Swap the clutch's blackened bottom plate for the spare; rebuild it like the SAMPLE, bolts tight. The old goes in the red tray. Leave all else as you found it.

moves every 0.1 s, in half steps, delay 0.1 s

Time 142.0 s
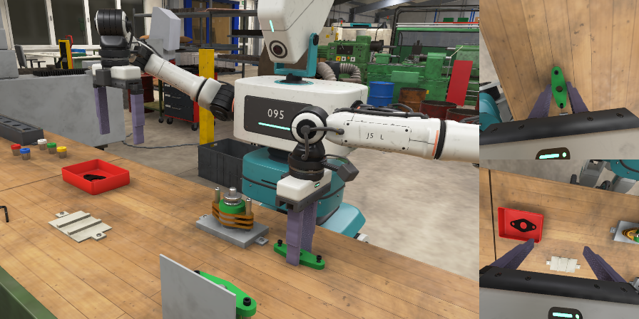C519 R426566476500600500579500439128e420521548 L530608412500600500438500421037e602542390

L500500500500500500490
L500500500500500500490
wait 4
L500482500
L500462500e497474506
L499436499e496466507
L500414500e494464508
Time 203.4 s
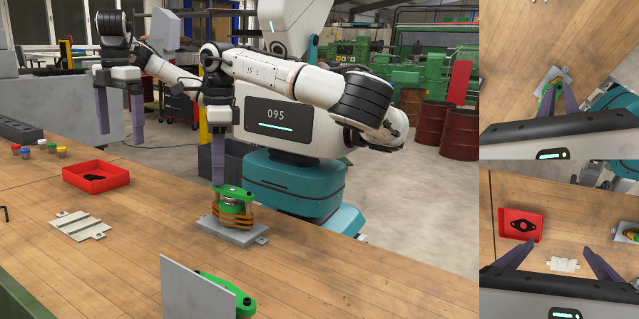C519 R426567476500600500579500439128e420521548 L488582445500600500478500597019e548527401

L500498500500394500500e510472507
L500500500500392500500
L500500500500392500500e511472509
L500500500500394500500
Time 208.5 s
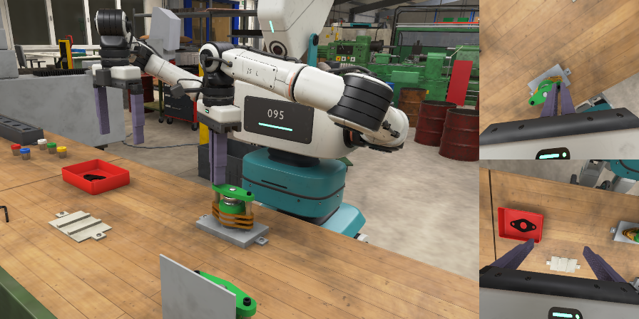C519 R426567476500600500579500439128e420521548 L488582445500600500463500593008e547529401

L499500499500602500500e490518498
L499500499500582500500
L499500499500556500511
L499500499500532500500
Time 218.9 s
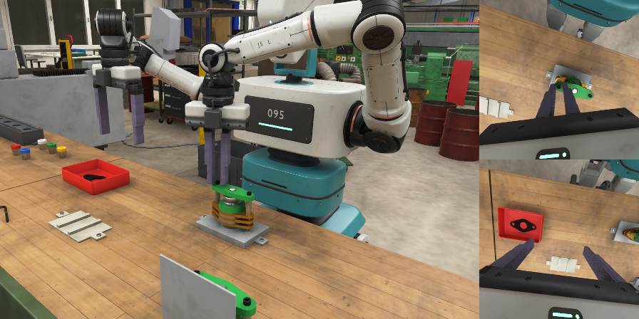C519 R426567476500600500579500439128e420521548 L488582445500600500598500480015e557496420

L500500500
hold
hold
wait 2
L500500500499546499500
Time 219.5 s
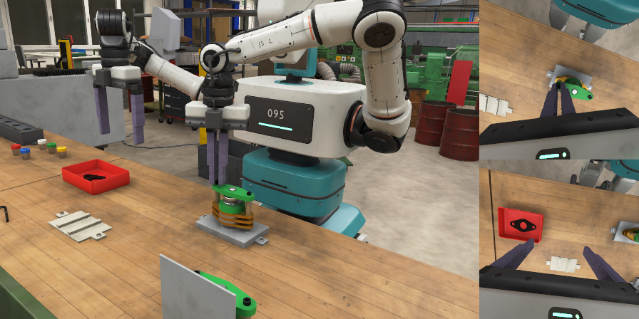C519 R426567476500600500579500439128e420521548 L488582445500600500598500483009e557495421

L500500500499590499500e494528470
L501500501500606500500
L501500501500606500500e494532467
L503500500501606499500
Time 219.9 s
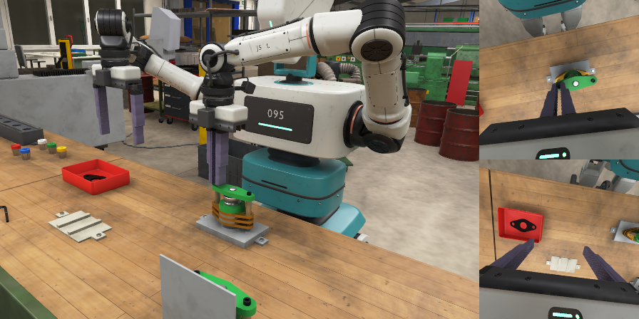C519 R426567476500600500579500439128e420521548 L488582445500600499569500428009e556500416

L503500500501608499500e491534473
L501500499501608499500
L501500499501606499500e491532479
L501500499499606499500
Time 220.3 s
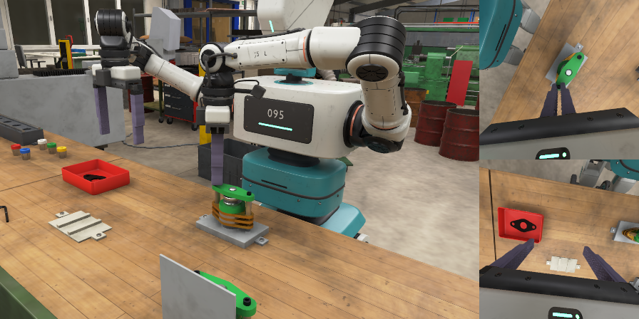C519 R426567476500600500579500439128e420521548 L488582445500600500495500400009e554508409

L501500499499608499500e491530484
L501500499500608500500
L503500497500606500500e493528484
L503500497500606500500
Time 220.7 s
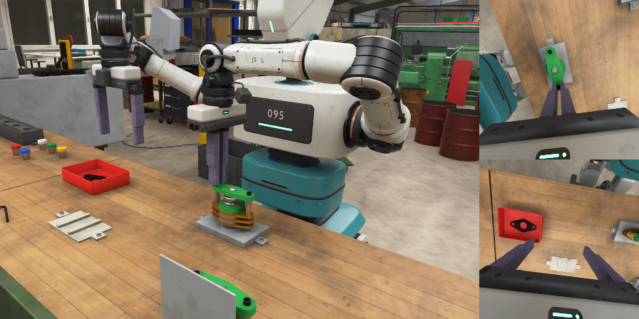C519 R426567476500600500579500439128e420521548 L488582445500600500425500434009e552515406

L502500496499606499500
L502500496499608499500e490526493
L500500497500608500500
L500500497500606500500e493522493
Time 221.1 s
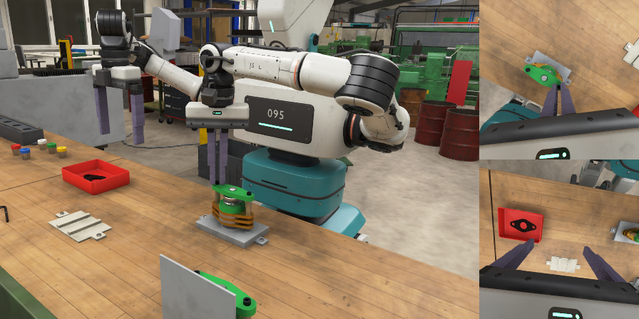C519 R426567477500600500579500439128e420521548 L488582445500600500400500509009e550521403

L500500497499606501500
L500500497499608501500
L500500497500608500500e490524496
L500500497500606500500
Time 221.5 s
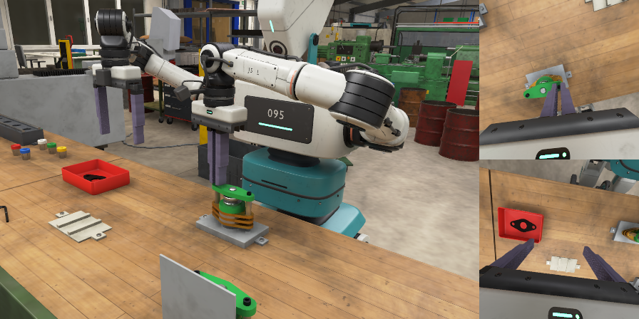C519 R426566476500600500579500439128e420521548 L488582445500600500438500578009e548527401

L499500499500606500500
L499500499500608500500e492516500
L499500499500604500500
L499500499499582501500
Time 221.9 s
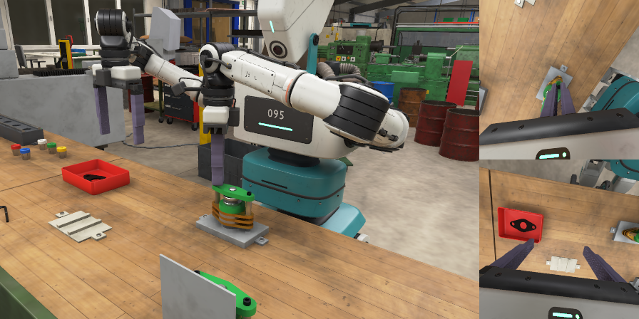C519 R426567476500600500579500439128e420521548 L488582445500600500513500599009e546532400

L499500499499556501510
L499500499500532500500
L499500499500516500500
hold
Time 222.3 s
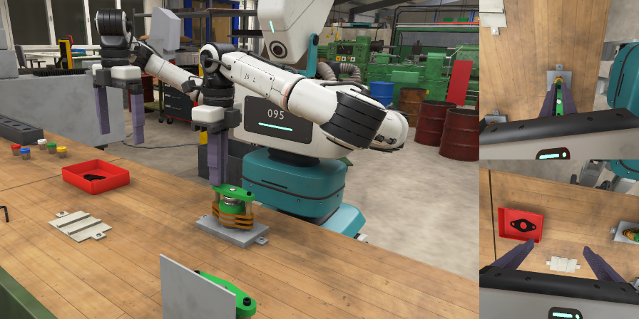C519 R426566476500600500579500439128e420521548 L488582445500600500549500587019e545535400

hold
hold
hold
L501502501500456500500
L501500501500410500500e507480502
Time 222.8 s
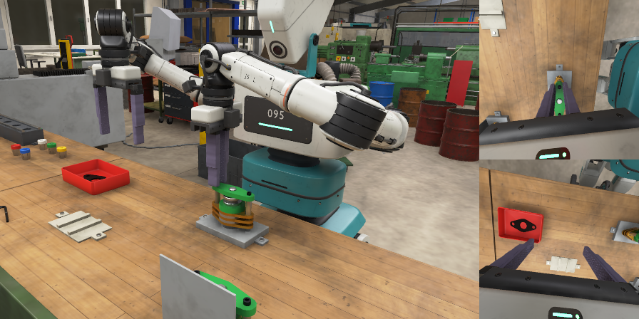C519 R426567476500600500579500439128e420521548 L488582445500600500550500587019e545535400

L500500500500394500500
L499500499500392500500e508476503
L500500500500392500500
L500498500500392500500e510474504
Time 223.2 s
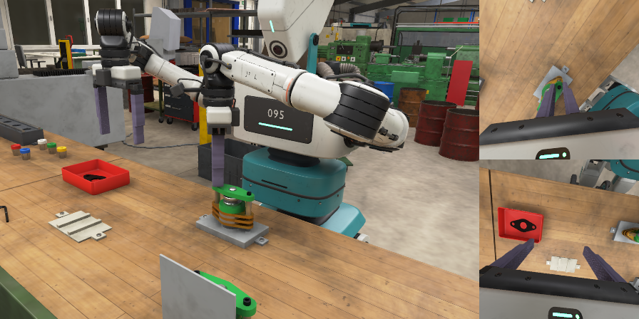C519 R426567476500600500579500439128e420521548 L488582445500600500479500598019e547531401

L500500500500394500500
L500500500499394501500e510476504
L500500500499392501500
L500500500500392500500e511470509
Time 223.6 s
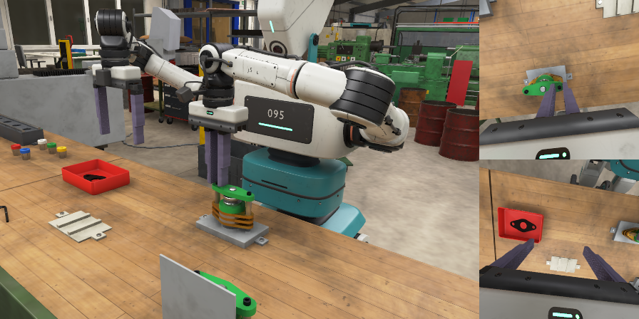C519 R426567476500600500579500439128e420521548 L488582445500600500415500553019e548525402

L500500500500392500500
L500498500500392500500
L500500500500394500500e510470510
L500500500500394500500
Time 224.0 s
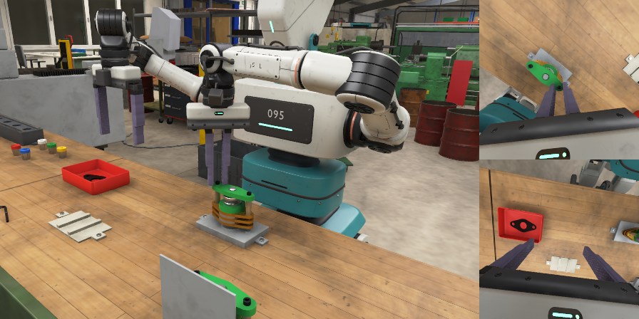C519 R426567476500600500579500439128e420521548 L488582445500600500403500475019e550520403

L501500501500392500500
L500500500500392500500e509470516
L500500500500394500500
L500498500500394500500e511466520
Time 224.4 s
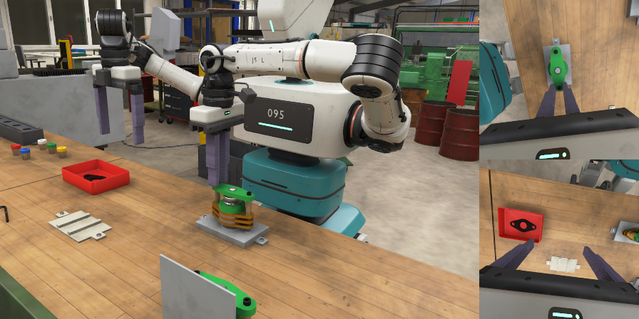C519 R426567476500600500579500439128e420521548 L488582445500600500452500412019e552513406

L500500500500392500500
L500500500499392501500e509466524
L500500500500394500500
L500500500500394500500e509466527
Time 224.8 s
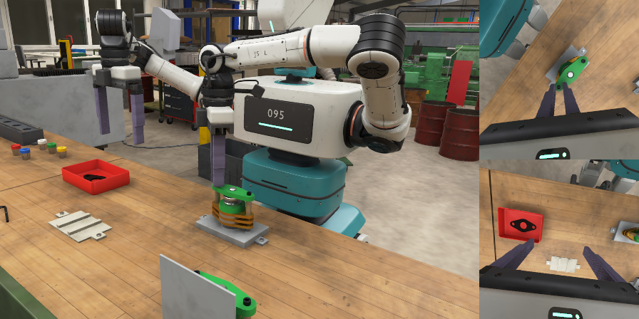C519 R426567476500600500579500439128e420521548 L488582445500600499530499405019e554506411

L500500500500392500500
L500500500499396501500
L500500500499418501500e506474527
L500500500501444501481
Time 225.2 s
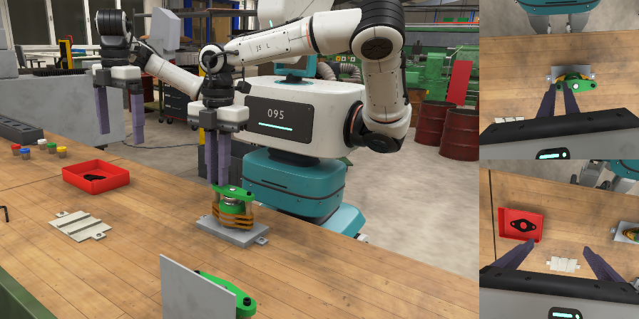C519 R426566476500600500579500439128e420521548 L488582445500600499589499455019e556499417

L499498501501468501500
L500500500500484500500
L500500500
hold
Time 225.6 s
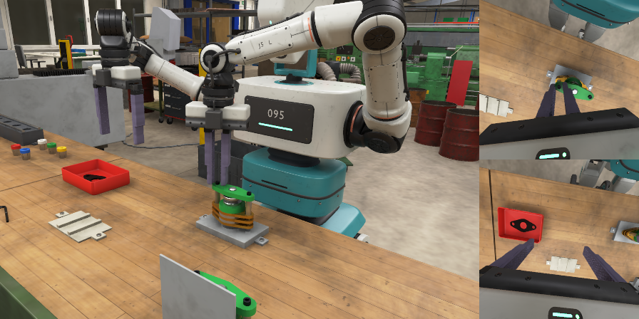C519 R426567476500600500579500439128e420521548 L488582445500600500598500483019e557496420

hold
hold
hold
L500500500500546500500e499510487
L500500500500590500500
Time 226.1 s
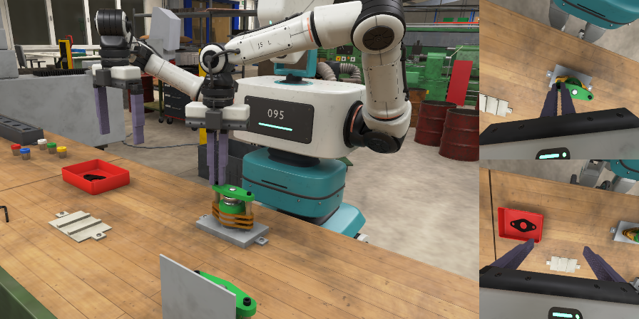C519 R426567476500600500579500439128e420521548 L488582445500600500599500483009e556496420

L500500500501606499500e495532466
L500500500501606499500
L501500499500606500500
L501500499500606500500e492532474
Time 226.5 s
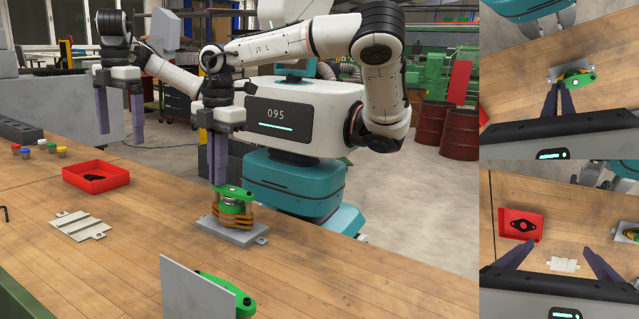C519 R426567476500600500579500439128e420521548 L488582445500600500562500421009e555503413

L501500499500608500500
L501500499500608500500e492530480
L501500499499606499500
L501500499499606499500
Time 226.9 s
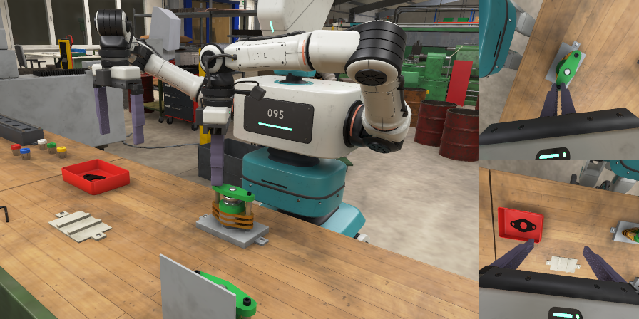C519 R426567476500600500579500439128e420521548 L488582445500600500485500401009e554510408

L501500499500608500500e492528486
L501500499500608500500
L501500499499606499500
L500500497499606499500e490526490
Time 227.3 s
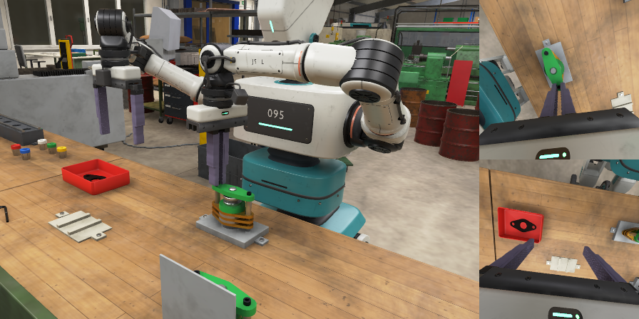C519 R426567476500600500579500439128e420521548 L488582445500600500418500442009e551517404

L500500497500608500500
L500500497500608500500
L500500497500606500500e493524493
L500500497500606500500
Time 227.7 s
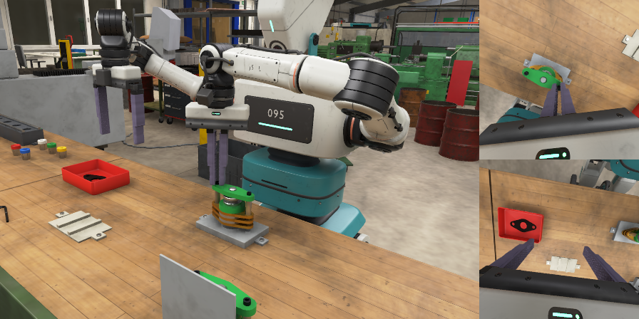C519 R426566476500600500579500439128e420521548 L488582445500600500402500519009e549524402

L500500497500608500500
L500500497499608501500e492520497
L500500497499606501500
L500500497500606500500
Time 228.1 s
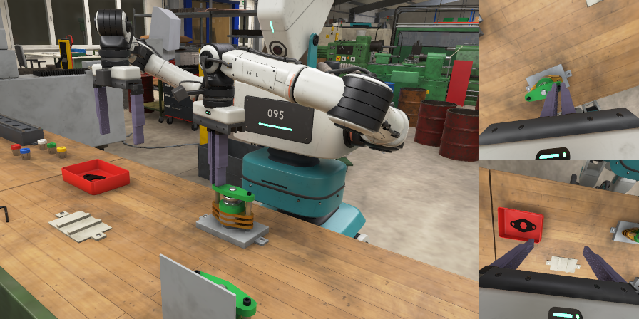C519 R426567476500600500579500439128e420521548 L488582445500600500446500584009e547529401

L500500497499608499500e490520498
L499500499500604500500
L499500499500582500500
L499500499500556500510e496506501
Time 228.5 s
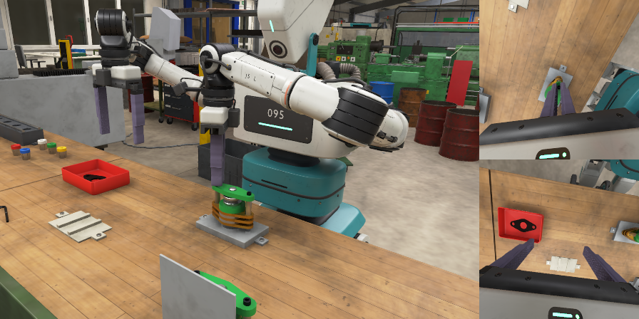C519 R426566476500600500579500439128e420521548 L488582445500600500522500597009e545534400

L499500499500532500500
L499500499499516501500
hold
L500500500
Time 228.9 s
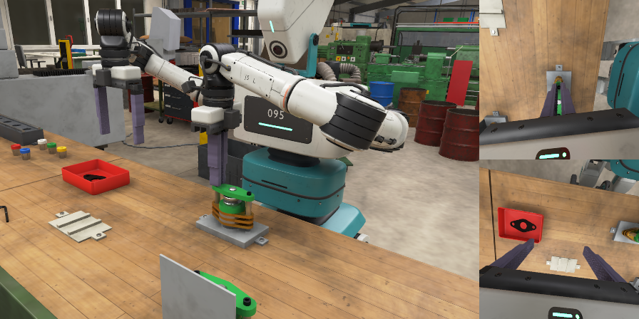C519 R426567476500600500579500439128e420521548 L488582445500600500549500587017e545535400

hold
hold
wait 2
L501500501500456500500
L501500501500410500500e506480503
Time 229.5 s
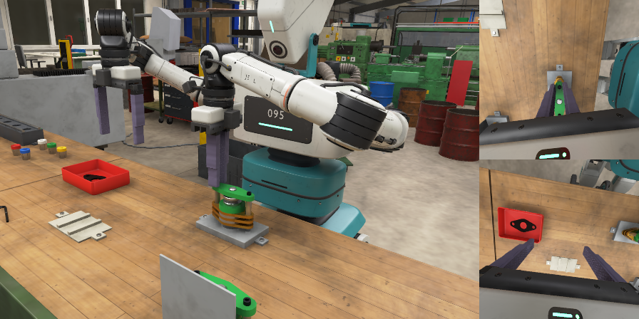C519 R426567476500600500579500439128e420521548 L488583445500600500546500589019e545535400

L500500500500394500500
L499500499500394500500
L500500500500392500500e508476503
L500498500500392500500
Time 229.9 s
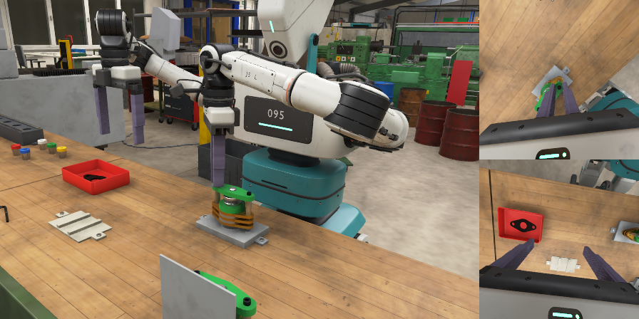C519 R426567476500600500579500439128e420521548 L488583445500600500470501595019e546531401

L500498500500392500500e510474504
L500500500500392500500
L500500500500394500500e511474506
L500500500500394500500
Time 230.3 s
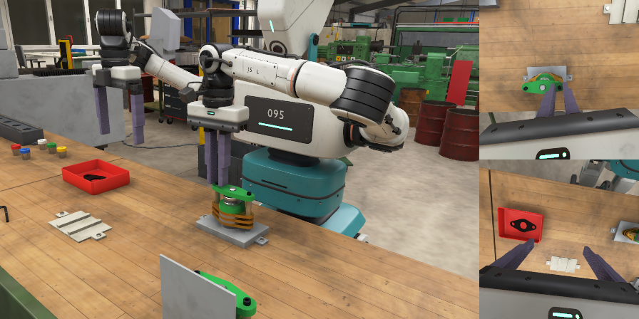C519 R426567476500600500579500439128e420521548 L488582445501600500410501543019e548526402

L500500500499392501500
L500500500499392501500e511470509
L500500500500394500500
L500500500500394500500e511470512
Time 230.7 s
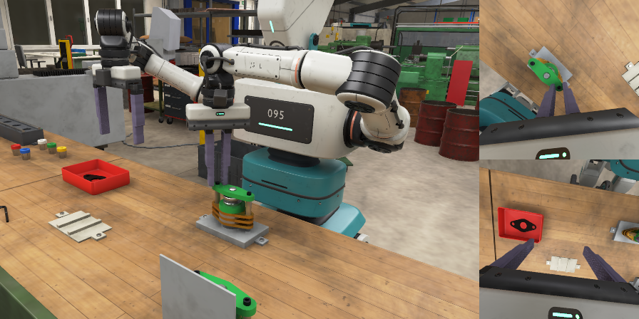C519 R426566476500600500579500439128e420521548 L488582445500600499406500465019e550520403

L500500500500392500500
L500500500500392500500e511468514
L500500500500394500500
L501500501500394500500
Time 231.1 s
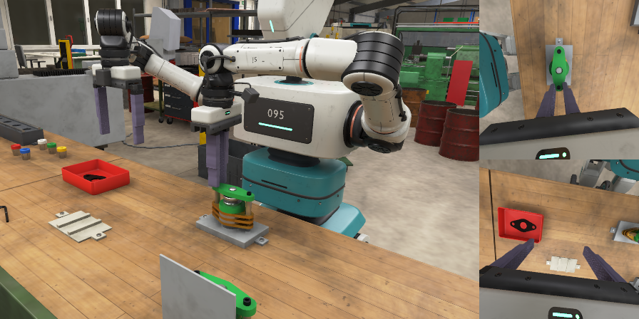C519 R426566476500600500579500439128e420521548 L488583445500600500461500408019e552513406

L501500501500392500500e511468520
L500500500500392500500
L500498500500394500500e511466526
L500500500500394500500
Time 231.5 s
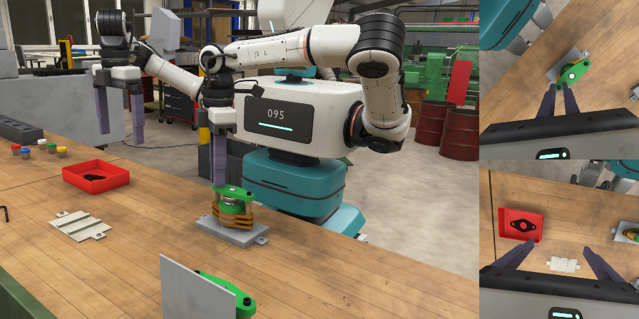C519 R426567476500600500579500439128e420521548 L488583445501600500539500408019e554507410

L500500500499392501500e508466528
L500500500499396501500
L500498500501418501500e508474526
L500500500501444501481
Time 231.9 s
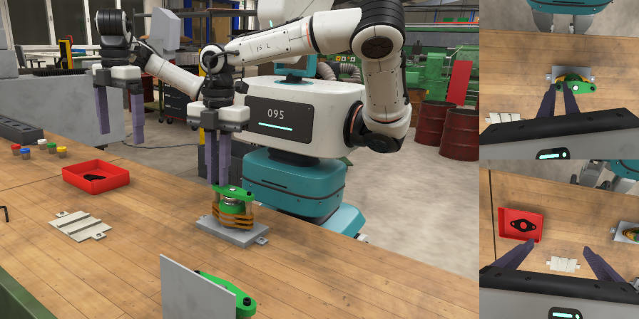C519 R426566476500600500579500439128e420521548 L488583445500600499592500462019e556499417

L500500500500468500500
L500500500500484500500
hold
L500500500
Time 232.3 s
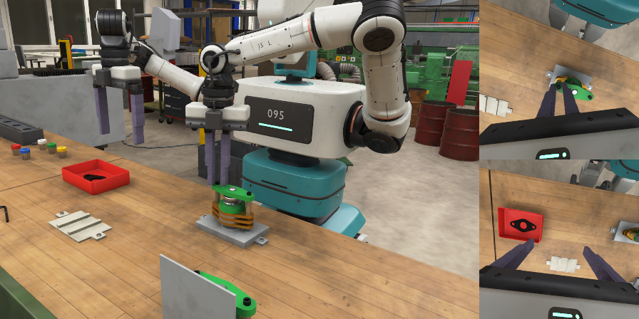C519 R426567476500600500579500439128e420521548 L488582445500600500599500483009e557497419

hold
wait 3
L500500500500540500500
L500500500500582500500e494524473
L501500501501596499500
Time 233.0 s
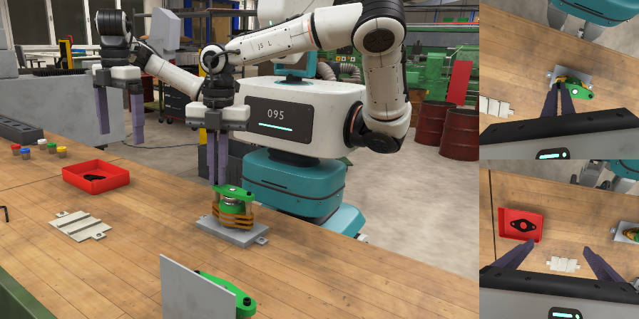C519 R426567476500600500579500439128e420521548 L488582445500600500596500471008e556498418

L501500501501596499500e494530473
L503500500500596500500
L503500500500596500500
L501500499499598499500e491528479
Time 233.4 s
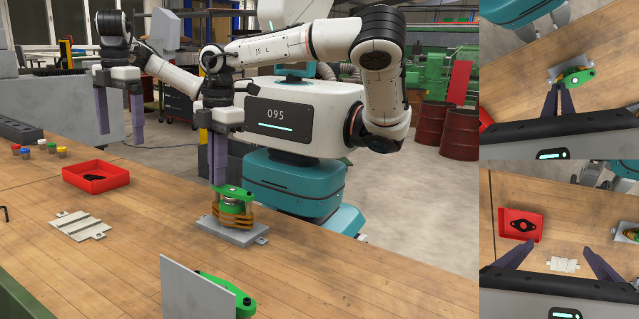C519 R426567476500600500579500439128e420521548 L488582445499600500552500415008e555505412

L501500499500598497500
L501500499499598499500e492528483
L501500499500598500500
L501500499500598500500e493526484
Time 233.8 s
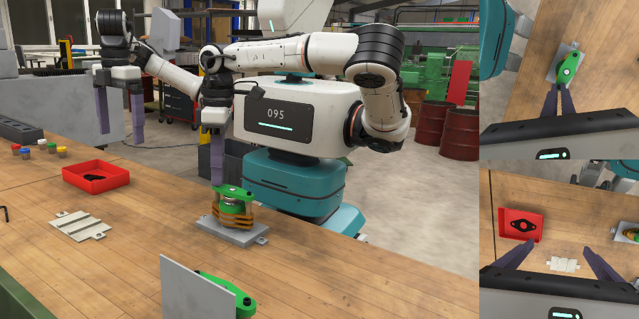C519 R426567476500600500579500439128e420521548 L488582445500600500482500402009e553511408

L499500499500594500500
L499500499500576500500
L500500500500554500510
L500500500500532500500
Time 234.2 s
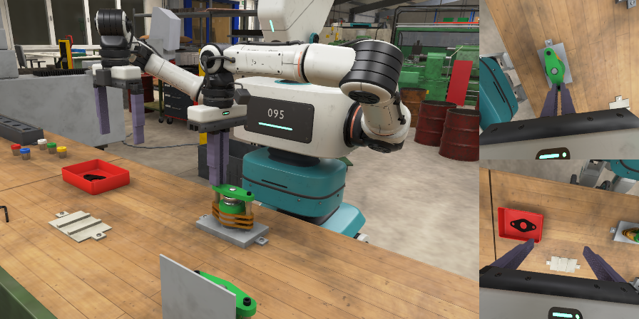C519 R426566476500600500579500439128e420521548 L488582445500600500425500434009e551517404

L500500500500516500500e501498501
hold
hold
L499500501500500500500
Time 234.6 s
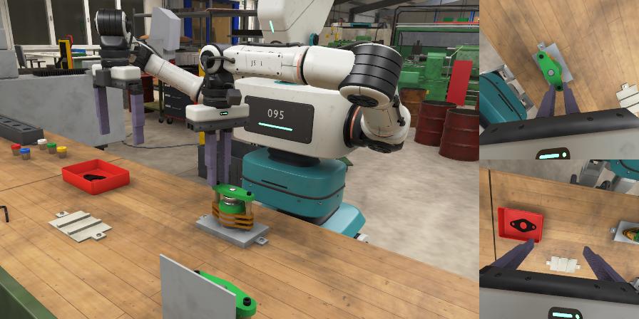C519 R426567476500600500579500439128e420521548 L488582445500600500416500446019e551518404

hold
hold
hold
R493502498500508500460 L500490500500500500507
